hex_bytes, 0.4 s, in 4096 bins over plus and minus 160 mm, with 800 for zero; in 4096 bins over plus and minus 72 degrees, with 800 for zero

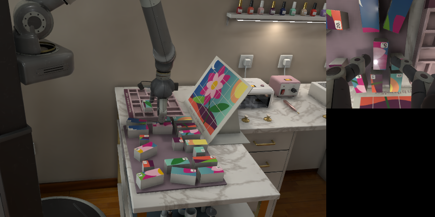R 29 626 1194, 0 100 0, -11 0 99, 42, tips 0 -34 176, 30 125 157, 0 32 178, -30 123 159. Base. Camera 717, 3 44 90, 100 -6 0

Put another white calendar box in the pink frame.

8027F3958800800800B8A800800800800800800800800800800800800800800800
